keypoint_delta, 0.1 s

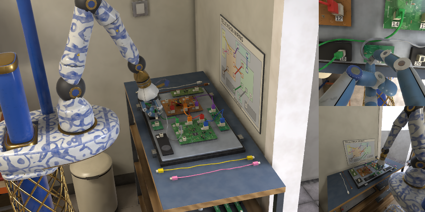R -78 962 1668, 24 97 9, -25 15 -96, 21, tips 0 29 103, 13 4 150, -12 4 149. Base. Camera 1053, -3 49 87, 100 6 0

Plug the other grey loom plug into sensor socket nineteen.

R503498497489502494498499521i486498494m514498494 B500500500
